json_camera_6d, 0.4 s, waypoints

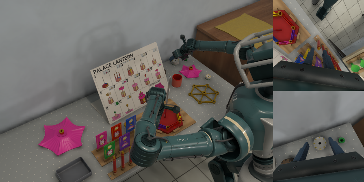R 250 -210 1897, -30 25 92, 88 -31 37, 66. L 79 170 1315, -1 74 67, -27 65 -71, 28. Base. Camera 1175, 2 -73 -68
{"right": {"position": [0.250, -0.210, 1.897], "rotation": [-0.380, -0.917, 0.121, 0.875, -0.314, 0.368], "gripper": 0.066}, "left": {"position": [0.079, 0.170, 1.315], "rotation": [0.962, 0.190, -0.198, -0.274, 0.647, -0.711], "gripper": 0.028}, "base": [0.000, 0.000, 0.000]}

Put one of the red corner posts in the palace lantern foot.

{"right": {"position": [0.250, -0.210, 1.897], "rotation": [-0.379, -0.917, 0.121, 0.876, -0.314, 0.368], "gripper": 0.066}, "left": {"position": [0.078, 0.212, 1.352], "rotation": [0.962, 0.198, -0.191, -0.274, 0.646, -0.712], "gripper": 0.028}, "base": [0.000, 0.000, 0.000]}
